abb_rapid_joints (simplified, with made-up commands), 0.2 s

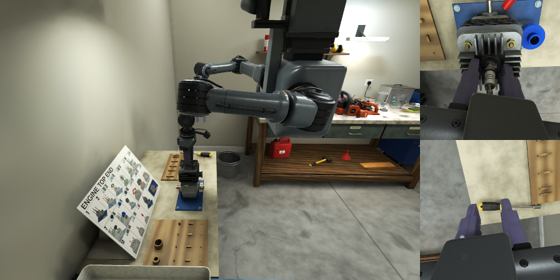R joints 98 74 -97 118 -79 13 46, 399 -326 302, -1 26 -97, 100 0 -1, 30. L joints 99 9 -109 96 -72 6 164, 438 2 234, 0 0 -100, -23 -97 0, 30. Torso joints 723. Base. Camera 326 835 772, 1 -89 -46, -100 -2 0
T_ROB_R: MoveAbsJ [98.1,73.8,-96.8,118.3,-79.3,13.3,45.8], v10, fine, tool0;
T_ROB_R: g_MoveTo 29.9;
T_ROB_L: MoveAbsJ [98.6,8.5,-109.0,96.4,-71.6,6.5,164.4], v10, fine, tool0;
T_ROB_L: g_MoveTo 29.6;
Set_torso [723.3];
Set_base [0.0,0.0,0.0];

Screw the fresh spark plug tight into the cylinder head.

T_ROB_L: MoveAbsJ [98.0,8.7,-108.2,96.3,-72.3,6.0,169.3], v20, fine, tool0;
T_ROB_L: g_MoveTo 9.6;
Set_base [0.0,-0.1,0.0];
